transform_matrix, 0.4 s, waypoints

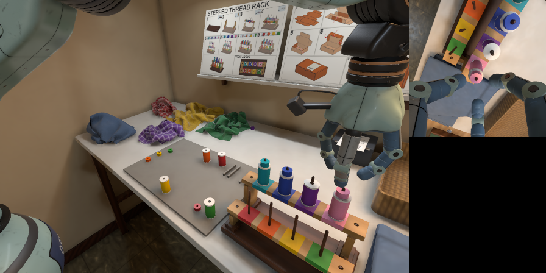R 459 -462 1004, 1 -1 -100, 100 -1 1, 35, tips 0 -26 146, 22 13 146, -22 13 146. Base. Camera 108 -491 1228, 62 64 -46, 69 -72 -8
matrix: 0.007 1.000 0.010 0.459 1.000 -0.007 -0.008 -0.462 -0.008 0.010 -1.000 1.004; gripper: 0.035; thumb: 0.000 -0.026 0.146; index: 0.022 0.013 0.146; middle: -0.022 0.013 0.146
base: 0.000 0.000 0.000

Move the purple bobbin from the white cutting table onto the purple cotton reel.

matrix: 0.007 1.000 0.009 0.462 1.000 -0.007 -0.007 -0.388 -0.007 0.009 -1.000 1.035; gripper: 0.037; middle: -0.023 0.014 0.146
